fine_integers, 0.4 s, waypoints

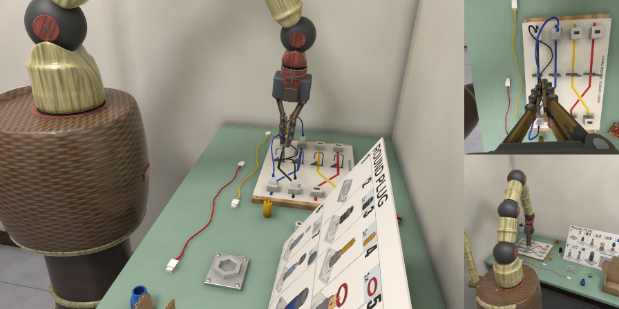R 571 79 102, -3 11 -99, 99 -16 -5, 2. Camera 468 -887 531, -4 89 -45, 100 4 0
57108,7862,10222,-23167,-19561,-755,151

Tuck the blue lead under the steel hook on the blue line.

59057,6624,3716,-24425,-19817,26,0
